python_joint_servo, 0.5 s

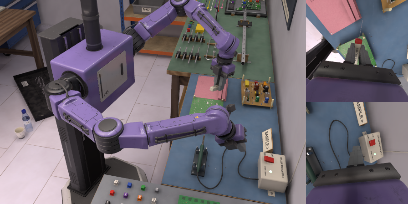R joints 90 23 94 65 76 67 -84, 697 -33 910, 39 47 -79, 86 14 50, 0. L joints 139 49 40 101 -31 -93 -50, 496 280 919, -5 -5 -100, 93 -36 -3, 17. Torso joints 638. Base. Camera 835 -920 1748, -39 70 -60, 87 49 -1
right.servo_j([1.565, 0.398, 1.648, 1.130, 1.327, 1.164, -1.460])
right.gripper.move(0.000)
left.servo_j([2.423, 0.862, 0.693, 1.760, -0.534, -1.618, -0.871])
left.gripper.move(0.017)
torso.move(0.638)
base.move(0.000, 0.000, 0.000)

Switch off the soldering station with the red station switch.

right.servo_j([1.595, 0.125, 1.479, 0.870, 0.912, 0.899, -1.115])
left.servo_j([2.390, 0.594, 0.530, 1.499, -0.363, -1.526, -0.096])
left.gripper.move(0.000)
